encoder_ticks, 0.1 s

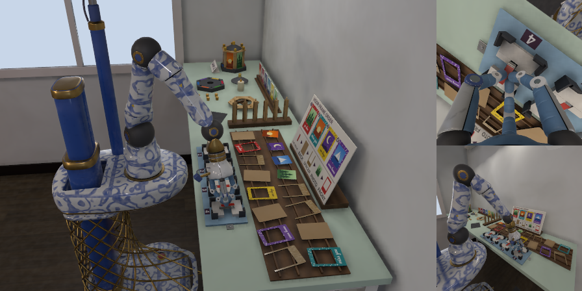R joints 58 11 26 135 -42 24 -86, 345 -241 40, 14 -33 -93, 2 94 -34, 3, tips 0 -13 146, 5 4 145, -8 5 144. Torso joints 484. Base. Camera 208 -1267 895, 9 85 -52, 99 -11 0
2712,2172,2346,3578,1567,2324,1065,3,0,-13,146,5,4,145,-8,5,144,484,0,0,2048

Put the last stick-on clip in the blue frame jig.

2698,2185,2348,3562,1561,2364,1070,0,0,-9,144,1,1,143,-5,3,143,484,0,0,2048
